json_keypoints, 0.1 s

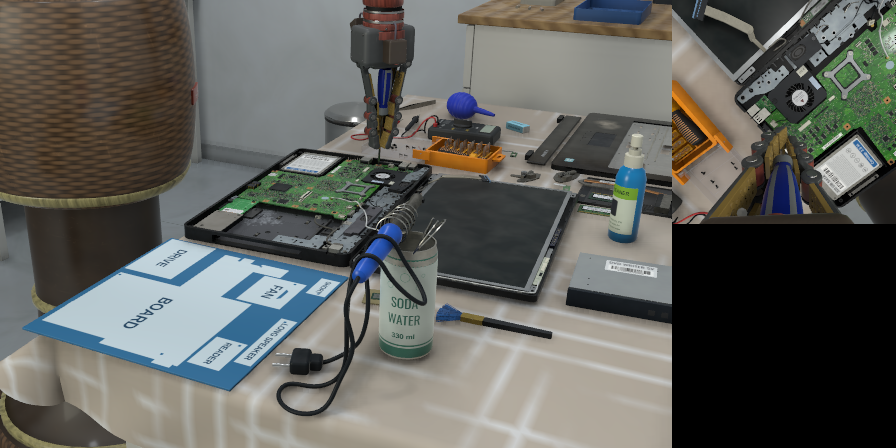R 519 -137 63, 0 0 -100, -89 -46 0, 11. Base. Camera 416 -1443 457, 2 92 -39, 100 -2 1
{"arm": {"points": [519.1, -136.7, 183.2, 532.3, -129.9, 63.1, 505.1, -143.9, 63.2]}, "base": [0.0, 0.0, 0.000]}

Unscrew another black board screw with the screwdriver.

{"arm": {"points": [507.8, -138.5, 191.2, 516.9, -134.4, 71.2, 497.3, -142.8, 71.3]}, "base": [0.0, -0.1, 0.000]}
